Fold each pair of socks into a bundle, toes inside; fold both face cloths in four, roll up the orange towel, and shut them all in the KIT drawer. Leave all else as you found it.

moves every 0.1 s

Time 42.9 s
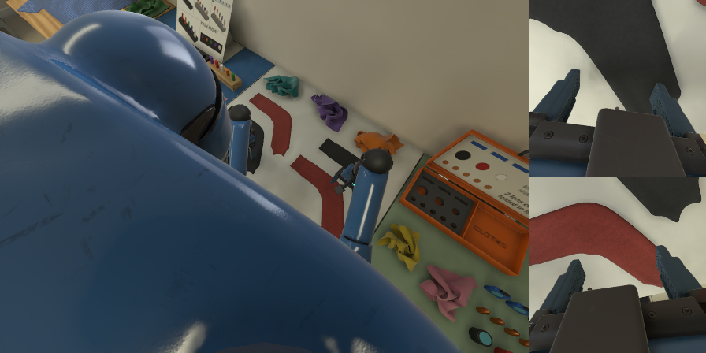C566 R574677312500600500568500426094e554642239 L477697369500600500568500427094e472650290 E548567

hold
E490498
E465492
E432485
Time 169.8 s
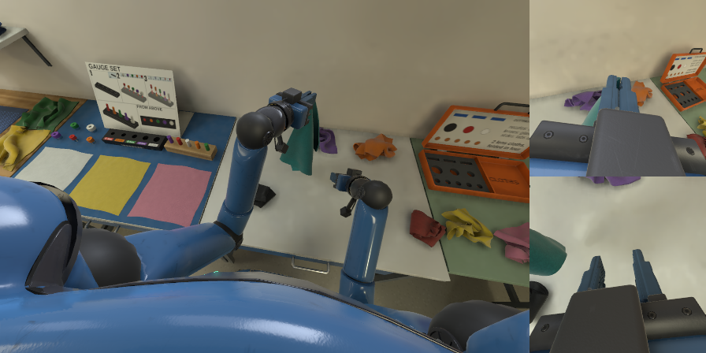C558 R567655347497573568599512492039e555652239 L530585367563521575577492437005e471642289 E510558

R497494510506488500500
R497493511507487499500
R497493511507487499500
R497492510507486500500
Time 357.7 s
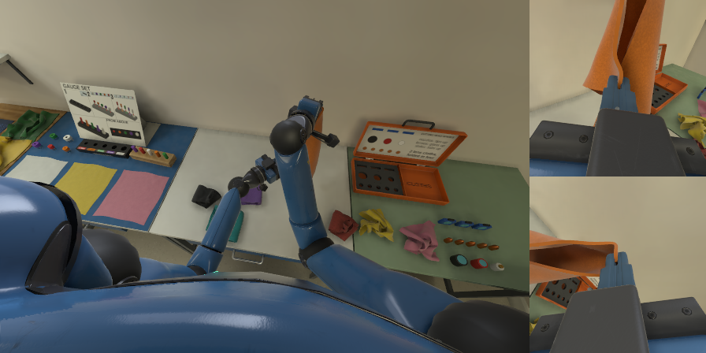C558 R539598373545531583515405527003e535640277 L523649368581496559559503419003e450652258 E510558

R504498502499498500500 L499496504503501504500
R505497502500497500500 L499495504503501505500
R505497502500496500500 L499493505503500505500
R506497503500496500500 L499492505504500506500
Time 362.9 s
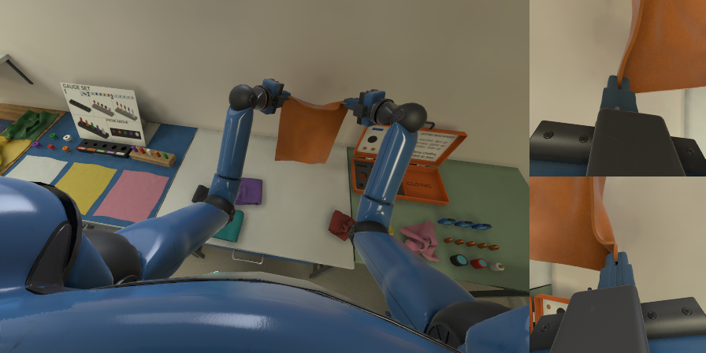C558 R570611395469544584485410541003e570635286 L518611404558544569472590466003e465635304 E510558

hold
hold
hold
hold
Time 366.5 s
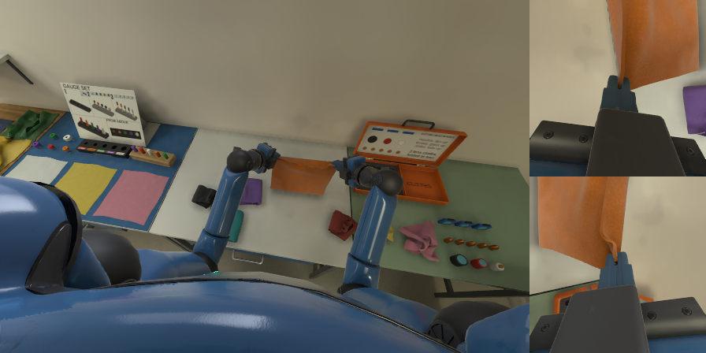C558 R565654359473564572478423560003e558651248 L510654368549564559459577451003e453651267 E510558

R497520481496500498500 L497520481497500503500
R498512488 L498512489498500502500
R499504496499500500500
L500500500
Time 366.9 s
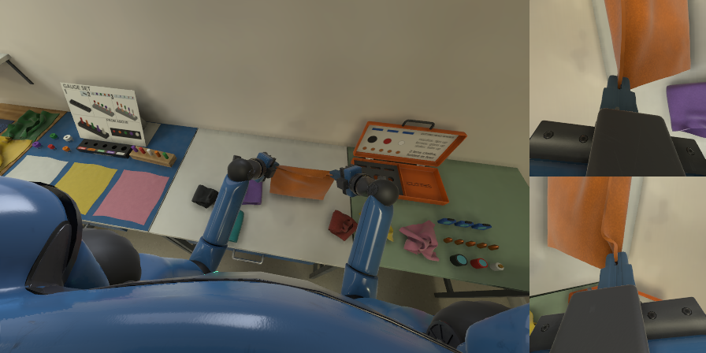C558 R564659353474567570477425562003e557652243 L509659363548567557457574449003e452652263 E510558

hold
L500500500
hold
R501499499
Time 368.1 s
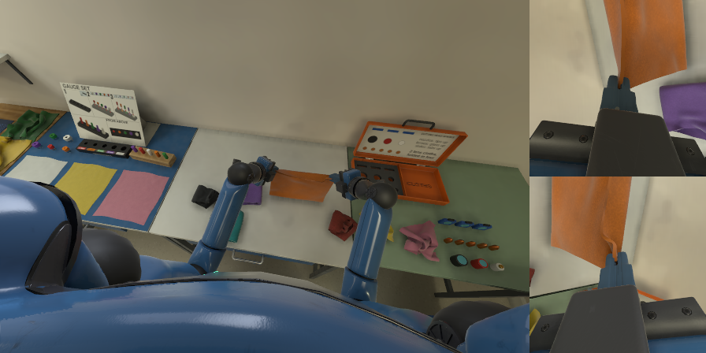C558 R563663349475569568476428565003e555652239 L509663359547569556456573447003e450652258 E510558

R496521478495500498500 L495521478496500504500
R496521479495500498500 L496521479496500504500
R497521479494500498500 L497521480496500504500
R497521479494500498500 L496521480495500504500
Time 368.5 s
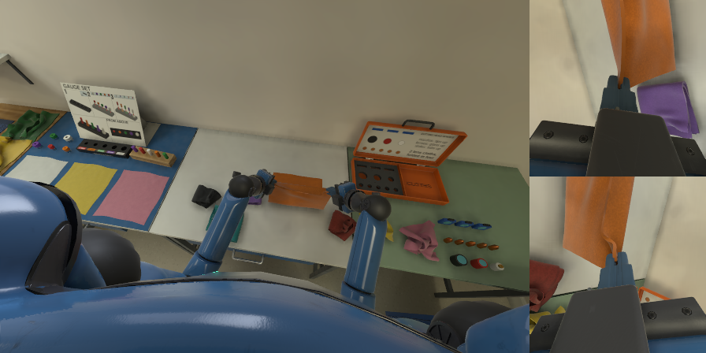C558 R562673340477575562474434570003e553652231 L507673350543574551452567443003e447652252 E510558

R496521479495500498500 L496521479495500504500
R496520479495500498500 L496521479496500504500
R496520478494500498500 L496521478496500504500
R496521478493500498500 L496520477495500504500
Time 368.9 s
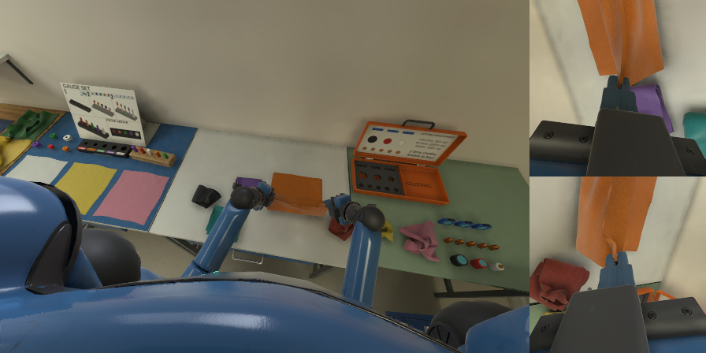C558 R560682331479580556472440575003e551651223 L505682340538580546448560439003e443652246 E510558

R496521478493500497500 L496520478494500504500
R497520478493500497500 L496520479494500504500
R497518479494501498500 L496518480495500505500
R497516481494501498500 L496516480495500505500
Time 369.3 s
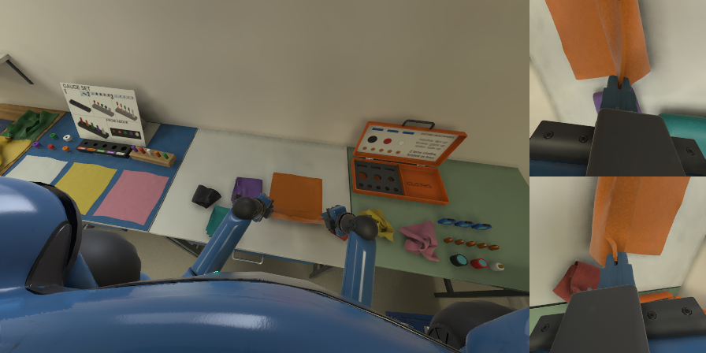C558 R559691321482586548471449581003e549650216 L504691331533586540445551434003e440651242 E510558

R497514482494500498500 L496514482495500504500
R497512483494500498500 L497512483495500503500
R497510484494500498500 L497510484495500504500
R498508486494500497500 L497509486495500504500
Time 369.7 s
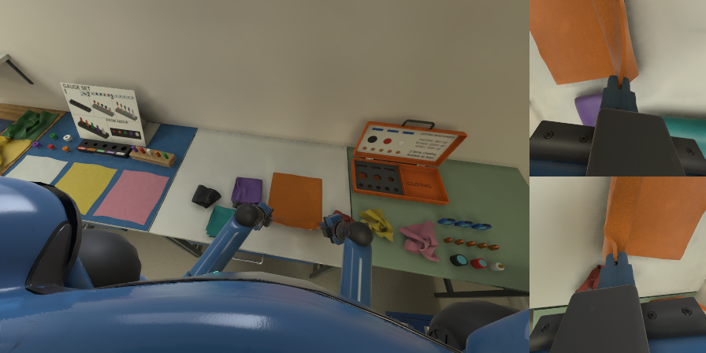C558 R557696314485590541469457585003e549649212 L502696323528590533442543431003e438651240 E510558

R498507487494500497500 L497507487495500504500
R498506488495500498500 L497506488496500504500
R499505489495500499500 L498505490497500504500
R499504491496500499500 L498504491497500503500
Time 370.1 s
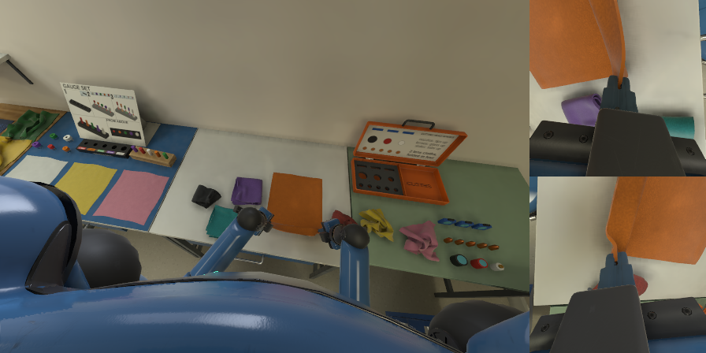C558 R556699308487593533468464588003e550648210 L501699318523593528440536429003e437650240 E510558

R499503493496500498500 L499503493497500502500
R499502494 L499502494497500502500
R499502496498500499500 L499502496498500502500
R500501497 L499501497
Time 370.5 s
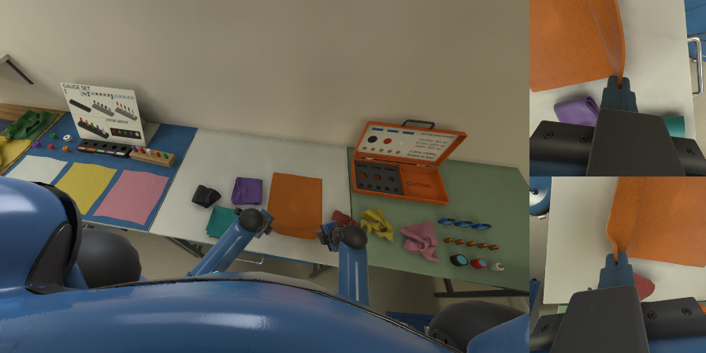C558 R556700306489595530467469589003e550648209 L501701315520595524439532427003e437651241 E510558

R500500498499500500500 L499500498499500501500
R500500499499500500500
L500500500
hold
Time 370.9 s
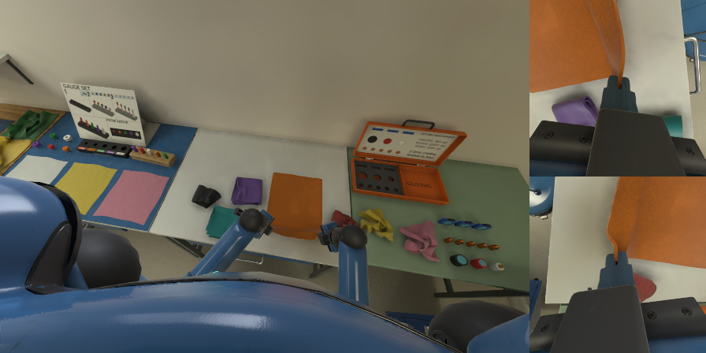C558 R556701305489595529467469589003e550648209 L501701315520595524439531427003e437651241 E510558

hold
R500500499499501500500 L499500500499499500500
R500500499499502501500 L499500500498498500500
R501500499498503502500 L499500500497497499500
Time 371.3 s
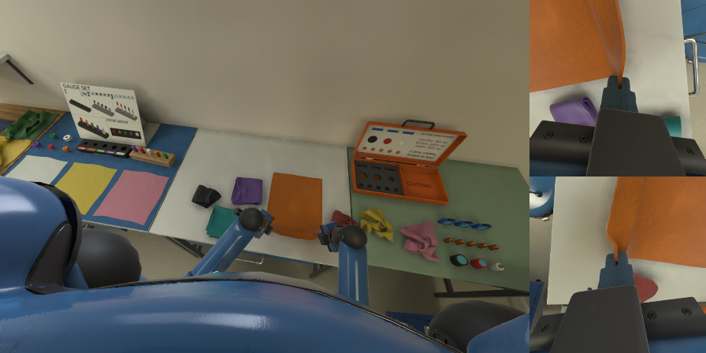C558 R556701305489595528469470590003e550648209 L501701315520595523440530426003e437651241 E510558

R501500499496505502500 L499500499496495498500
R501501500495507503500 L499501499495493498500
R501501499494508505500 L499501500493492498500
R502502499494509506500 L498502500492491497500
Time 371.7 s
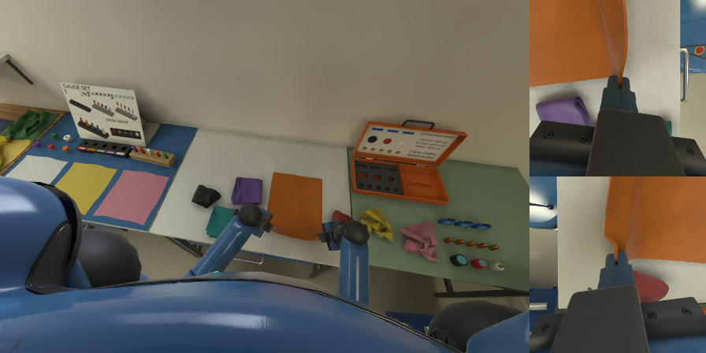C558 R556701305485596522481475595003e550649213 L500701315522596516450525417003e439651242 E510558

R502502500493510506500 L498503500492490497500
R501503500493510506500 L499503501492490497500
R501503501493510505500 L499502501492490497500
R501503501493510505500 L499503500491490497500
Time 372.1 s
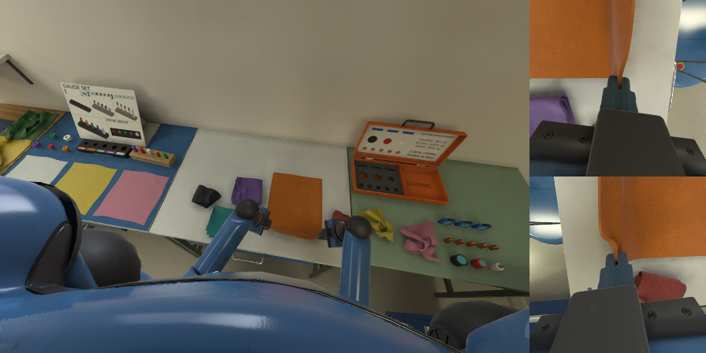C558 R556703305479597515498484599003e550650218 L500703315526596508465516408003e441651243 E510558

R501503501494510506500 L500504501491490497500
R500504501494510506500 L500504502492490497500
R500504501493510505500 L500504502492491497500
R500504502491508505500 L501504501491493498500
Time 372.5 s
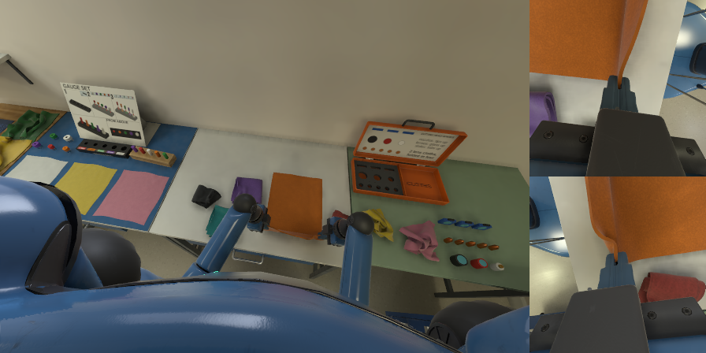C558 R556704305472596509513495599003e551651223 L500705315530595499479505402003e444652246 E510558

R501505502490506504500 L501505502490494500500
R501507503489503503500 L501507503488497501500
R501508504488501503500 L501508504487499502500
R501508505487500502500 L501508505487500503500
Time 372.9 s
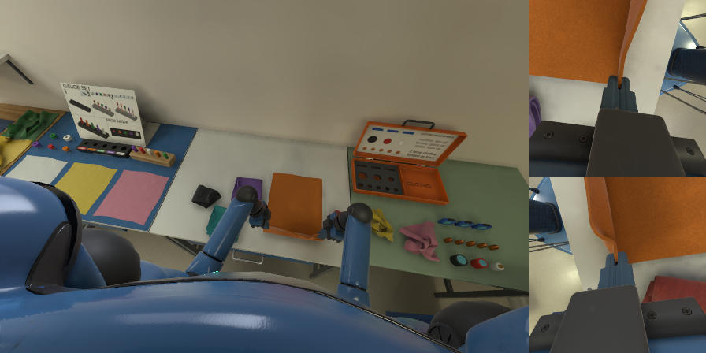C558 R557707307468595496517510598003e553652232 L501707316529594485483490402003e448652254 E510558

R501508506486500502500 L500508506487500503500
R501508506486500502500 L500508506487500503500
R501507506487500502500 L501507506487500503500
R501506505488500502500 L501506506487500502500
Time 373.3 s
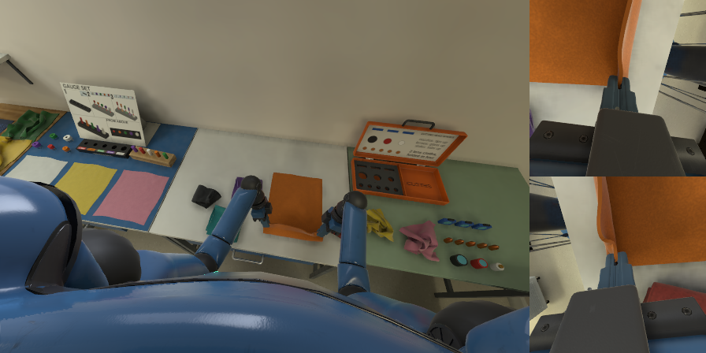C558 R557711310464590474517533593003e557652246 L501711319525590464484467407003e454651266 E510558

R501505505489500502500 L501505506488500502500
R501504505490500502500 L501505505491500502500
R501503504492500501500 L500503503493500501500
R501502503495500501500 L500502502495500501500
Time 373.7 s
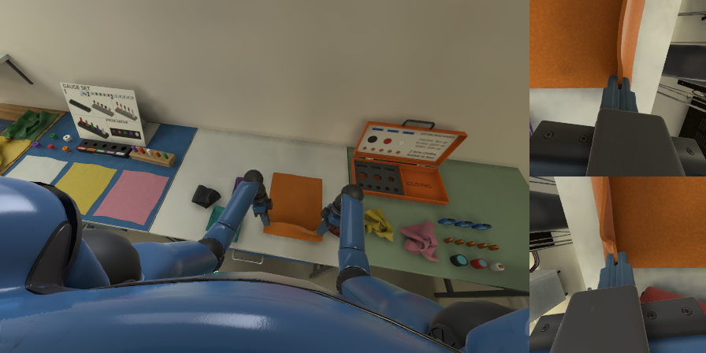C558 R557713311462584462516546587003e560649256 L501713321523585452485455412003e457649276 E510558

L500501501497500501500
R500500500499500500500
hold
hold
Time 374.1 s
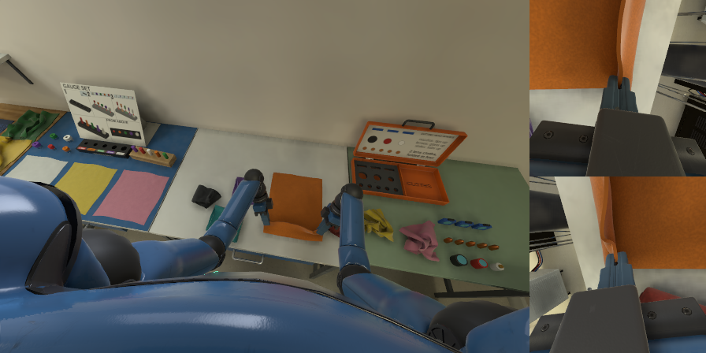C558 R557713312462584461515547587003e560649259 L501714322523584451485453413003e458648278 E510558

hold
hold
R501500501
R501500502
R501500504 L500500501
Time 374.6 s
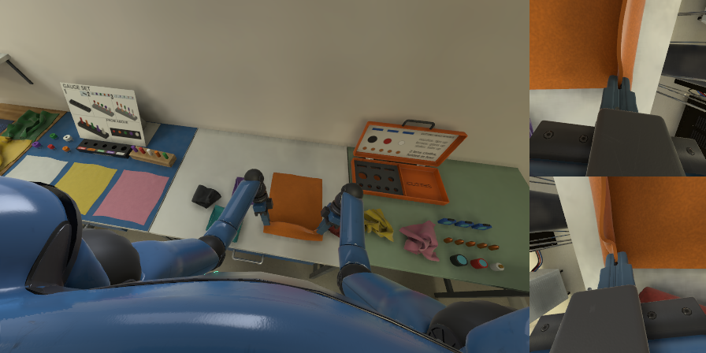C558 R558714312462584461515547587003e560649259 L501714322523584451485453413003e458648278 E510558

R501500506500500500513 L500501502500500500512
R501502508 L500502504
R502503509500500500521 L501503506500500500520
R502502510501500500500 L501502509501500500500
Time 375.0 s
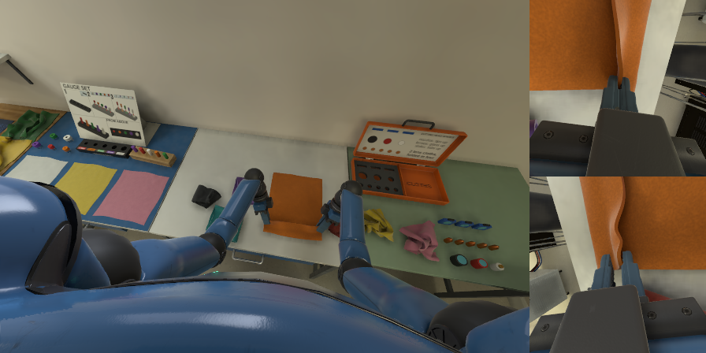C558 R558714316461584462515547587022e561648263 L502715324523584451485454413010e459648280 E510558

R502500511503500499511 L502500511503500500522
R502498511504500499500 L502498511504500499500
R502495511504500499503 L502495510504500499504
R501494508506500499500 L502494509505500499500
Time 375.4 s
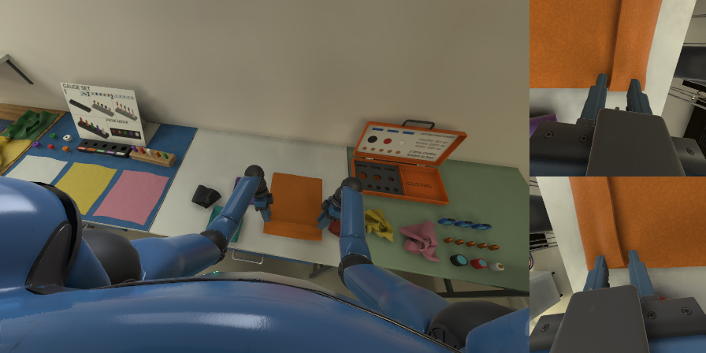C558 R559713321463587467516541590029e562647265 L503713329524587456485459410029e459647282 E510558

R501494505507500499504 L501493506507500499503
R501492504508500499500 L501491503508500499500
R500489503508500498504 L501490502508500498505
R500489502508500498500 L500489502508500498500
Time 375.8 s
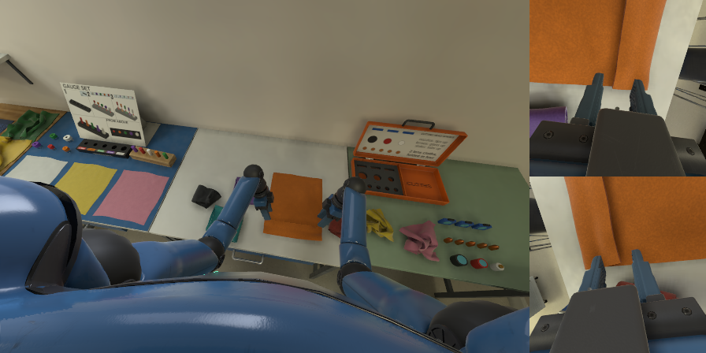C558 R559709323465591477517530594037e560649260 L503710330526591467484470406037e458649277 E510558

R500490501508500499505 L500490502508500499504
R500490500508500499500 L500490501508500499500
R500490499507500499504 L500490499507500499505
R500491497507500499500 L500491497507500499500
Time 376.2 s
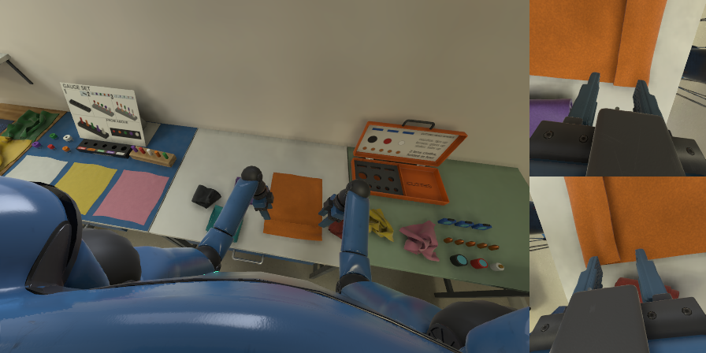C558 R559705323466593488517518597046e559650253 L503705331527594478483482403046e455650271 E510558

R499492496507500499503 L499492496507500498503
R499493495505500499500 L499493495506500498500
R499494496504500499500 L499494495504500499500
R499496497503500500500 L500496497503500500500
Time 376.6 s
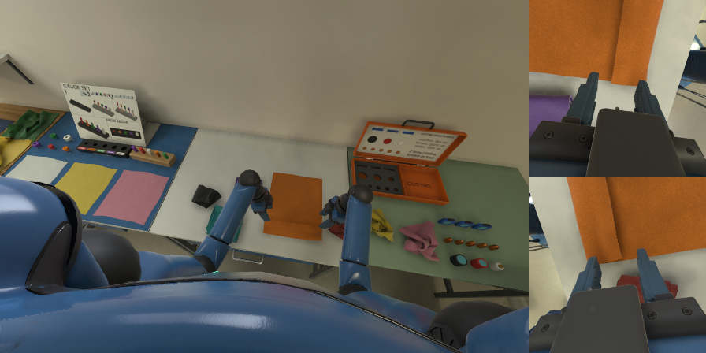C558 R559702321468595496517510598049e558651247 L503702329529595486483490402049e453651265 E510558

R499498498502500500500 L500498498
hold
hold
hold
R498502498500499498505 L502502498501501502505
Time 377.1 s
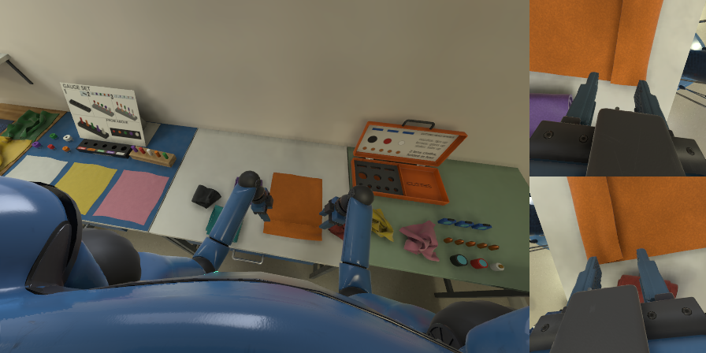C558 R559702321468595497518509598049e557652245 L503702328529595486483491402049e453652264 E510558

R495506496500499495513 L504505496503501504512
R491509494501500492500 L507509493504500506500
R489511493501500490520 L509512491504500508514
R488512493501499490500 L509512489504501509500
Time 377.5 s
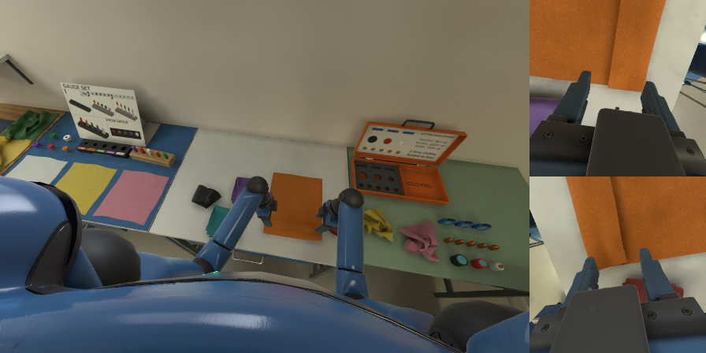C558 R555706318479598498518506598063e555652241 L506706326520598491483494402068e453652262 E510558

R488513492501499490514 L509512490505501510508
R488513493501500490500 L509513490505500510500
R488512493501500490503 L509512491504500509504
R491509494501499492500 L508509492503501507500
